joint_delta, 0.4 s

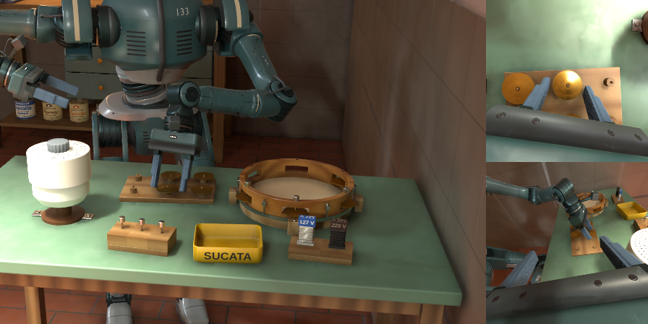R joints 40 97 -49 118 -19 53 -88, 367 -251 210, 21 91 -37, 98 -21 3, 110. L joints 58 12 -67 91 -137 83 37, 509 -44 31, 36 -23 -90, -52 -85 1, 59. Torso joints 260. Base. Camera 1875 -270 612, -90 26 -35, 27 96 3

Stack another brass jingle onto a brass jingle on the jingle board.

L500500500501500500501485 B500500500
